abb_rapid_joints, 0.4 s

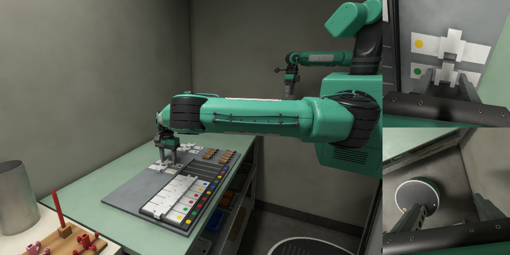R joints 24 112 -7 126 -63 92 -149, 361 -451 267, 0 0 -100, 0 -100 0, 110. L joints 96 37 -111 76 -81 74 -43, 701 276 32, 0 0 -100, 99 17 0, 54. Torso joints 552. Base. Camera 84 869 465, 59 -75 -30, -79 -61 -4
T_ROB_R: MoveAbsJ [23.8,111.5,-7.1,125.8,-63.5,92.3,-149.5], vmax, fine, tool0;
T_ROB_R: g_MoveTo 110.0;
T_ROB_L: MoveAbsJ [96.2,36.8,-111.4,76.1,-81.0,74.0,-43.1], vmax, fine, tool0;
T_ROB_L: g_MoveTo 53.8;
Set_torso [551.8];
Set_base [0.0,0.0,0.0];

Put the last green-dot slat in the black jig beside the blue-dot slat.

T_ROB_R: MoveAbsJ [23.8,111.5,-7.2,125.9,-63.5,92.3,-149.5], vmax, fine, tool0;
T_ROB_L: MoveAbsJ [96.7,37.0,-111.2,76.4,-80.8,74.6,-43.0], vmax, fine, tool0;
T_ROB_L: g_MoveTo 31.2;
Set_base [0.0,0.1,0.0];
